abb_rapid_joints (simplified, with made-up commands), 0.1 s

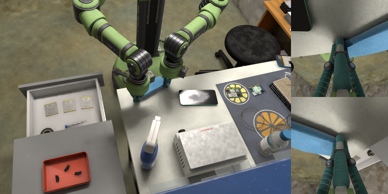R joints 90 38 -95 71 91 -86 -44, 574 -250 276, 0 -2 -100, 97 -23 0, 4. L joints 83 -16 -80 40 76 -94 73, 528 -109 276, -1 1 -100, 29 -96 -2, 5. Torso joints 562. Camera 1010 -369 1051, -48 17 -86, 25 97 5
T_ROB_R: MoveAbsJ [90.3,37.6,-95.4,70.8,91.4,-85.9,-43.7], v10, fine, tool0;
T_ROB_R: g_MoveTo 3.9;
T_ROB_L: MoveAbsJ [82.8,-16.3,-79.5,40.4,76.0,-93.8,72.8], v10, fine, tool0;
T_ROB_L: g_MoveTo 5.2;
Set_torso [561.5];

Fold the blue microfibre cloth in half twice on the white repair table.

T_ROB_R: MoveAbsJ [89.9,34.0,-94.9,64.2,91.1,-85.8,-50.4], v300, fine, tool0;
T_ROB_R: g_MoveTo 0.8;
T_ROB_L: MoveAbsJ [83.5,-18.9,-79.3,33.8,75.3,-92.6,72.4], v300, fine, tool0;
T_ROB_L: g_MoveTo 0.0;
